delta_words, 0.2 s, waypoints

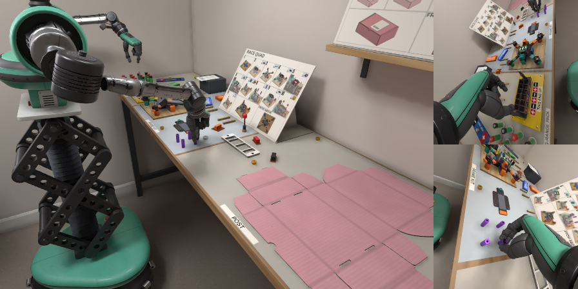R -83 463 931, 0 100 1, 2 -1 100, 4, tips 16 36 124, 23 56 126, 6 54 125, -10 40 61, -21 40 54. L -434 309 1525, 0 100 0, -92 0 38, 21, tips 15 -22 125, 15 -72 126, 6 -43 74, -10 -40 66, -22 -39 60. Base. Camera 494, 0 47 88, 100 1 0

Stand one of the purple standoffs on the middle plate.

R up 14 away 1 close 4t501506498i499497499m500497498r500501499l500500500 L right 0 open 1t500500500i500500500m500500500r500500500l500500500 B500500500
